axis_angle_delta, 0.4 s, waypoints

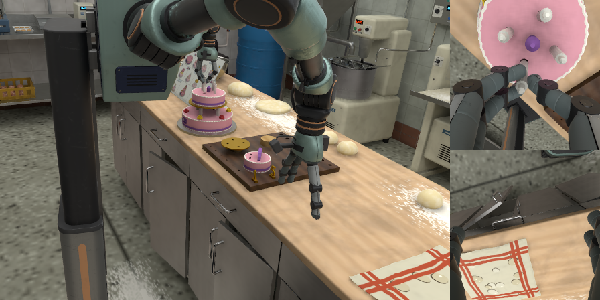R 360 -359 267, 0 0 -100, 0 100 0, 126, tips 0 -75 146, 12 74 147, -12 74 147. L 417 693 230, -2 2 -100, 84 -55 -3, 0, tips 0 10 145, 12 -7 146, -12 -8 147. Base. Camera -56 -1075 727, 29 86 -41, 96 -29 6

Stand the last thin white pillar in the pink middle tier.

right position: 0.0 0.0 0.0
left position: -0.1 0.0 -1.3; rotation: 0.06 1.00 0.00 0.8; thumb: 0.0 -1.0 -0.4; index: 0.0 0.7 -0.3; middle: 0.0 0.8 -0.4
base: 0.0 0.0 0.0
